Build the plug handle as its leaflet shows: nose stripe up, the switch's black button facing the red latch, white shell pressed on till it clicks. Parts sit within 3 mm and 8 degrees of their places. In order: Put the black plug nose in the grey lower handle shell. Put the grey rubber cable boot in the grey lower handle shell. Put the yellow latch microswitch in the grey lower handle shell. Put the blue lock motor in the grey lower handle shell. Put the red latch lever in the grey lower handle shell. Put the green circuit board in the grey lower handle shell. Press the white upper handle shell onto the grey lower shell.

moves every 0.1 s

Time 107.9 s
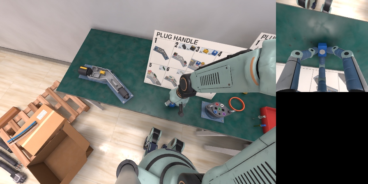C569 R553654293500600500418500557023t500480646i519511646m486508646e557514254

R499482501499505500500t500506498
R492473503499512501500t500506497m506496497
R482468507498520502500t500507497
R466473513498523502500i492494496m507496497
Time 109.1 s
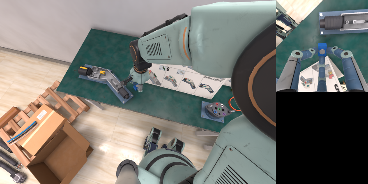C569 R500637313494600494491505599021t500481646i518511646m487508646e538518260

R440501524497523502500
R440502524497522501500
R439503524497522501500
R441503523497522501500
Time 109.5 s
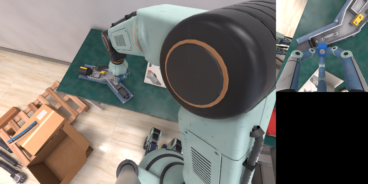C569 R477637321491599492520510597021t500481646i518511646m487508646e524529269

R443502523497522501500
R445501523498520501500
R448502522498517501500
R454506519497517501500i490492494m507496496
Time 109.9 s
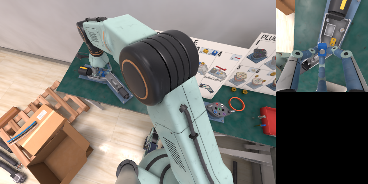C569 R450638333488599490552514584021t500481646i518511646m487507646e509544276

R466509514497516501500
R479509509498514501500
R491508504499510501500
R497508501
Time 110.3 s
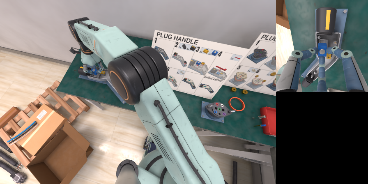C569 R440641336485598489568518571021t500481646i518511646m487507645e503555279

R499508501500501500500
R500508501i491491495
R500506501
R500504501
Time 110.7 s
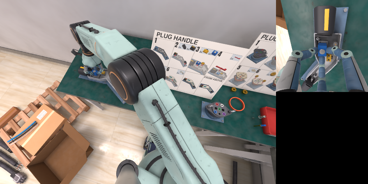C569 R439644337485598489569518571021t500481646i518511646m487507645e502557280

hold
hold
hold
hold
R501500499501500502500
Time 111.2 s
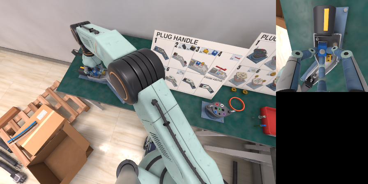C569 R439645337485598489568518571021t500481646i518511646m487507645e502558280

R501502499501500503500
R501504499
R500504500500500501500
R499503500
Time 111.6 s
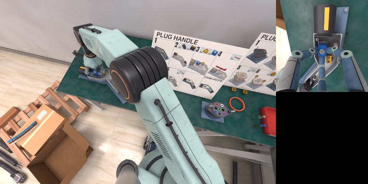C569 R439646337482598490568519571021t500481646i518511646m487507645e503556280

R500502500m506496497
R502500501
R502500502501500500500
R500500501503500497500
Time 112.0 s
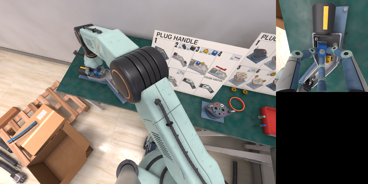C569 R440647337483598491568518571021t500480646i518511646m487507645e503556280

R498501499506500493500
R496503498507500491500
R496504498507500491500
R497503499505500494500
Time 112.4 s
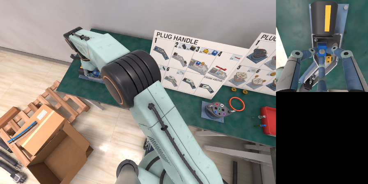C569 R439648337495600501569503572021t500480646i518510646m487507645e499556278

hold
hold
Rt499510496m506497498
hold
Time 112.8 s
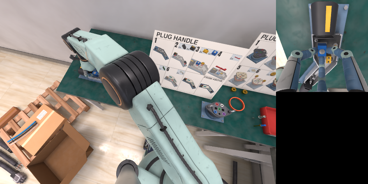C569 R439648336496600501569502572021t500480646i518511646m487507645e498556277

hold
R500501500
R500502500
R499502500
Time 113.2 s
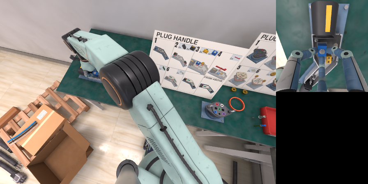C569 R439648336496600501569502572021t500481646i518511646m487507646e498556277

Rt500507497i493493496m504497498
Rt500502499i498498499m501499499
Rt500499500i501500500m499500500
Rt500497500i503501500m497502500
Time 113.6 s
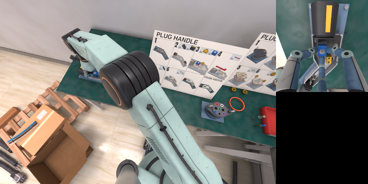C569 R438648336496600501569502572023t500480646i519512646m486508646e498556277

Rt500497500i503501500
hold
Ri500500499
Rt500499500i499499500m496502500
hold
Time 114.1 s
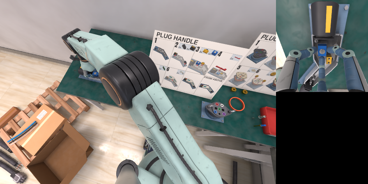C569 R438648336495600501569502572029t500477646i521512646m483510646e498556277

Ri500500501m496502501
hold
hold
R501494499
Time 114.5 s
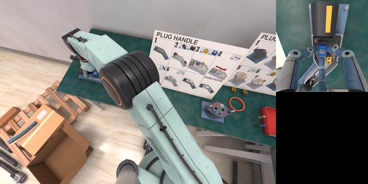C569 R439648336496600501569502572032t500476646i521512647m479512647e498556277

R501487499
R500481499499500499500
R499477500499500498500
R499481500499500497500
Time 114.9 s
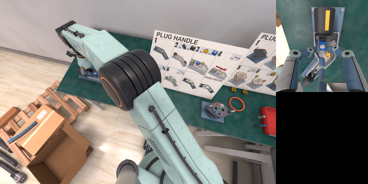C569 R439639336497600501569501572032t500476646i521512647m479512647e499554276

R500487500499500497500
R500494500500500498500
R500498500500500499500
hold
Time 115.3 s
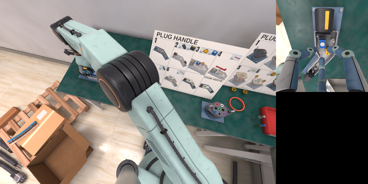C569 R439637336500600500569500572032t500476646i521512647m479512647e498554275

hold
B500499500
B501494500
B502487501
B502480502
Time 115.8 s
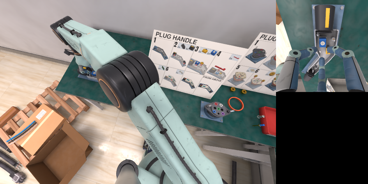C569 R439637336500600500569500572032t500476646i521512647m479512647e499554275

B502479502
B502482502
B501490501
hold
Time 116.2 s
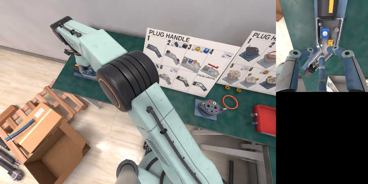C569 R438637336500600500569500572032t500476646i521512647m479512647e497554276

hold
hold
hold
hold
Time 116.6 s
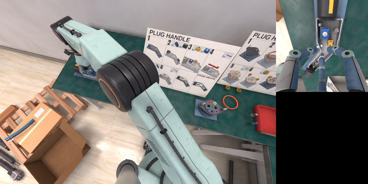C569 R439637336500600500569500572032t500476646i521512647m479512647e498554275

hold
hold
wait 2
R501492500500499500500t500497500i502501500m498502500
R505483499500498500500
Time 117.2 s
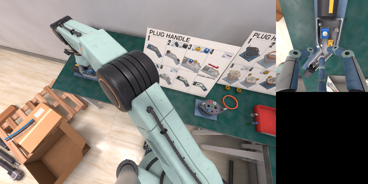C569 R439636336500600500569500572033t500476646i521512647m479512647e498554275

R516478495500496500500t500498500
R530477492500495500500
R544481488500495500500
R555488484500495500500
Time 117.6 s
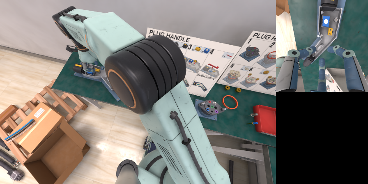C569 R451627333500600501564500577037t500473646i523513647m477513647e508539271

R560495482499495500500
R560499481499495499500
R559502481499495499500
R561502481499495499500
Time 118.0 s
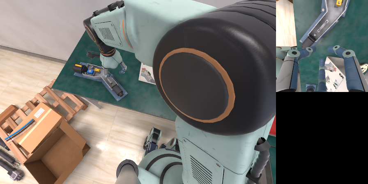C569 R477626325499600500558500582037t500473646i523513647m477513647e525524264

R562499481500495499500
R562497481500495499500
R562498482499495499500
R563499483499495499500
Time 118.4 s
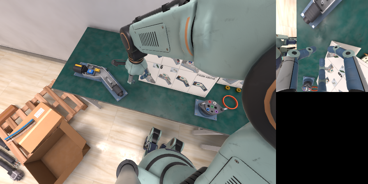C569 R501626317499600501552500585037t500473646i523513647m477513647e541514254

R561499484499495499500
R562499484500495499500
R561500485500495499500
R561500484499495499500
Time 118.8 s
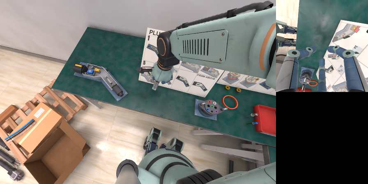C569 R528625310499600501545500589037t500473646i523513647m477513647e551509244

R563499484499495499500
R563499483500495499500
R561499482500495499500
R561499481500495499500
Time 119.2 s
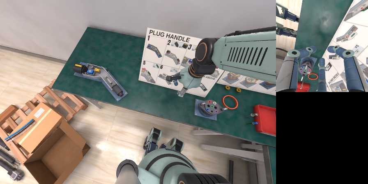C569 R555625302499600501538500592037t500473646i523513647m477513647e557506235

R561498484499495498500
R562498486499495498500
R562498484499495499500
R564498481500495499500
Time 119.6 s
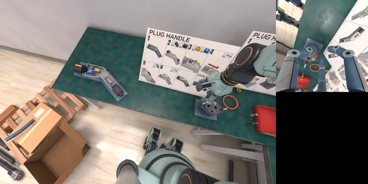C569 R582624295499600500531500595037t500473646i523513647m477513647e560506232

R564499482500495498500
R565500484499495498500
R566501485499495499500
R563501485499495499500
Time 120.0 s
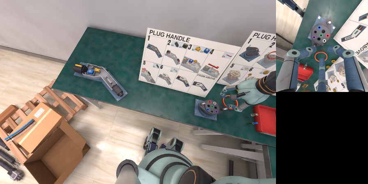C569 R613624286499600500523500597037t500473646i523513647m477513647e567508236

R562501484500495499500
R561502484500495499500
R561502484499495498500
R562501484499495498500
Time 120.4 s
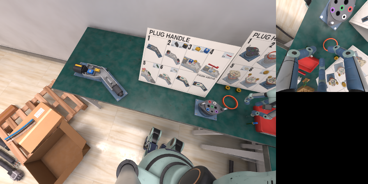C569 R639625279499600500515500599037t500473646i523513647m477513647e580513240

R562500484500495499500
R564500483500494499500
R564499484500494499500
R563498485500495499500
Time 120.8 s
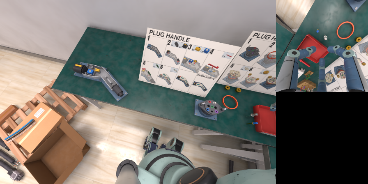C569 R663624272499600500508500600037t500473646i523513647m477513647e595521241

R564500484500495499500
R562503482500495499500
R561506481500495499500
R561510481500495499500
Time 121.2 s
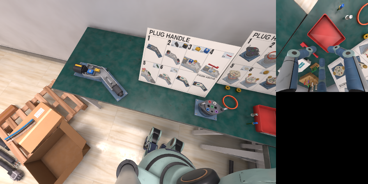C569 R693625264499600500499500600037t500473646i523513647m477513647e614536239

R554521483500494499500
R544533486500494499500
R530540491500495499500
R517542496500496499500
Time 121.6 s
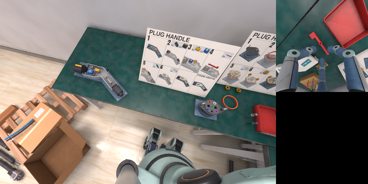C569 R712637257499600500490500600037t500473646i523513647m477513647e630558236

R508534500500497498500
R503523501500498499500
R500511501
hold
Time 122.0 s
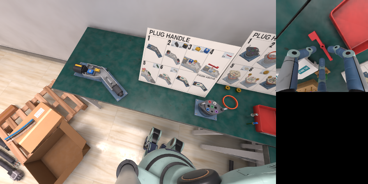C569 R714648257499600500487500599037t500473646i523513647m477513647e633565237

hold
R500500500
hold
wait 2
R499506500
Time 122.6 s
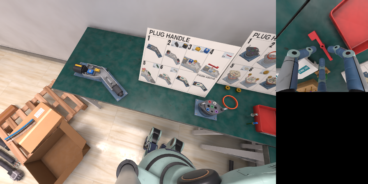C569 R714648257500600500487500599037t500473646i523513647m477513647e633565237

R499511499
R500515499
R500517499
R500516499
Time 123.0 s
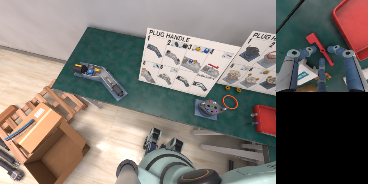C569 R714655257500600500487500599037t500473646i523513647m477513647e633567237

R499513500
hold
R500502500
R500500500
Rt500512500i490494500m510494500
